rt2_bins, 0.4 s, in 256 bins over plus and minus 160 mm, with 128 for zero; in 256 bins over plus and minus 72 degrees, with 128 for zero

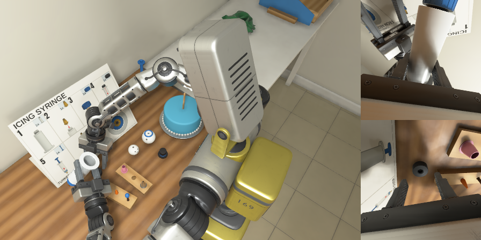R 475 115 924, -9 33 -94, -97 -25 0, 58. L 442 178 1048, 79 -59 15, 42 71 57, 45. Base. Camera -20 452 1915, 26 -55 -79, -86 -50 6

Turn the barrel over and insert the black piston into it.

0 128 128 128 128 128 128 122 132 134 129 117 136 130 175 128 128 128
